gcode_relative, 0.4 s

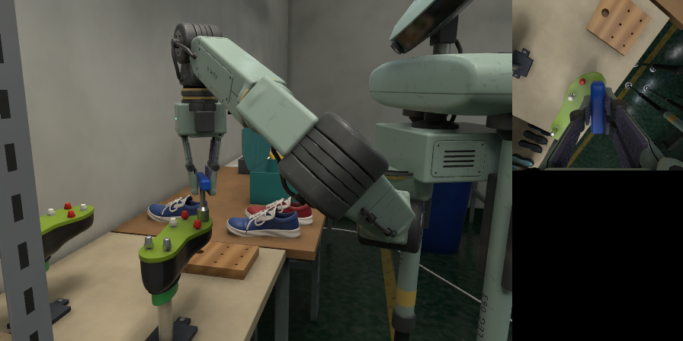R 579 -35 246, 0 0 -100, -98 -19 0, 16. Camera 568 680 420, -12 -97 -21, -99 12 0

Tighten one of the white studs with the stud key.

G91 G1 X0.4 Y-0.3 Z-0.3 A-0.1 B0.0 C-44.0 S0.3
